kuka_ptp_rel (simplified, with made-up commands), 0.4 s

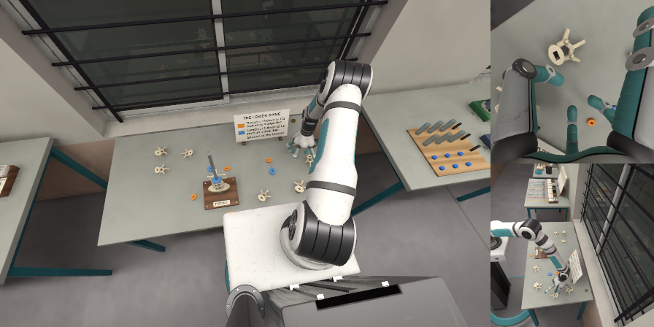R joints 23 65 88 -4 39 -117, 519 -204 46, -21 4 -98, -12 99 7, 52, tips 0 -34 135, 113 -37 129, 20 28 135, -20 28 135, -113 -37 129. Torso joints 773. Base. Camera 8 175 981, 47 -8 -88, -16 -99 0

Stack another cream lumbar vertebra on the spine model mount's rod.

PTP_REL {A1 2.72, A2 1.18, A3 -2.85, A4 -0.75, A5 1.58, A6 -2.17}
GRIP(52.3)
